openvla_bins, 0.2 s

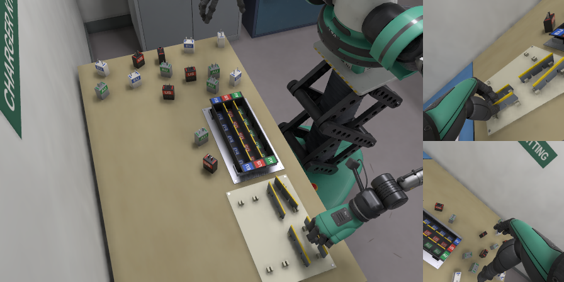R 39 -375 1046, 0 59 80, -92 32 -24, 96, tips 15 -12 123, 21 106 124, 4 106 125, -13 107 122, -28 104 102. L 276 243 922, -8 62 78, 94 -21 26, 0, tips 15 -42 124, 24 -54 125, 5 -54 126, -9 -41 57, -21 -40 52. Base. Camera 1751, 0 -59 -80

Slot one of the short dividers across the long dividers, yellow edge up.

128 128 128 128 128 128 255 128 128 128 128 128 128 128 128 128 128 128 128 128 128 128 128 125 123 128 128 128 0 128 128 128 128 128 128 128 128 128 128 127 127 128 128 127 128 128 128
